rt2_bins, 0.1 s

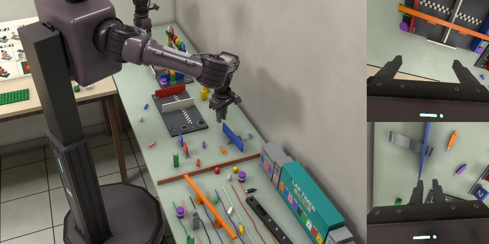R 451 -319 878, -1 0 -100, -100 -4 1, 19. L 548 347 973, 0 0 -100, -18 -98 0, 110. Base. Camera -514 -1220 1963, 49 59 -64, 75 -66 -3

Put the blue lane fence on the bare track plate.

0 129 117 127 128 127 116 210 128 128 128 128 128 128 0 128 128 128
